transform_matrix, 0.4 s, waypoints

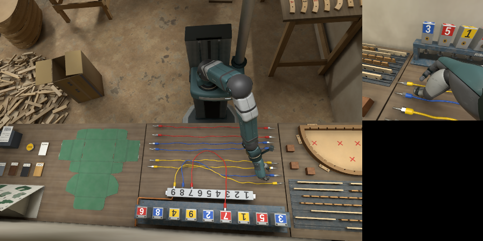R 551 316 93, 5 57 -82, 98 -17 -6, 12, tips 15 28 124, 15 66 125, 7 43 74. Base. Camera 755 30 1388, -37 -14 -92, -5 99 -14
matrix: 0.177 0.983 0.049 0.551 0.802 -0.173 0.572 0.316 0.570 -0.062 -0.819 0.093; gripper: 0.012; thumb: 0.015 0.028 0.124; index: 0.015 0.066 0.125; middle: 0.007 0.043 0.074
base: 0.000 0.000 0.000

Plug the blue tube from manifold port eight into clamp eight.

matrix: 0.093 0.995 0.028 0.545 0.821 -0.093 0.564 0.350 0.564 -0.029 -0.826 0.010; middle: 0.006 0.043 0.074
